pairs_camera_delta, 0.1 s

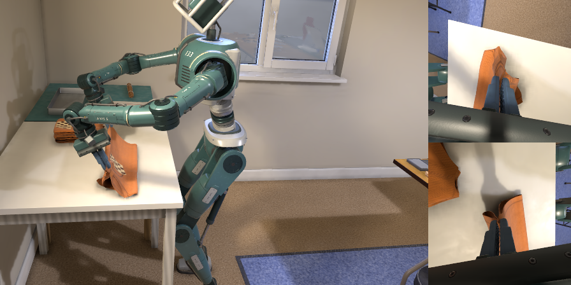R -454 -77 1718, 32 84 44, 93 -38 4, 4. L -373 79 1368, 35 82 44, -92 40 -1, 4. Base. Camera 1526, 8 -92 -39

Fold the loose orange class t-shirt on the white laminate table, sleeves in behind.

R: position x=-9 y=+9 z=+2 rotation rx=+0.0 ry=+0.0 rz=+0.1 grip=+1 | L: position x=-9 y=+9 z=+3 rotation rx=-0.2 ry=-0.2 rz=+0.4 grip=+2 | base forward=+0 left=+0 turn_left=+0.0
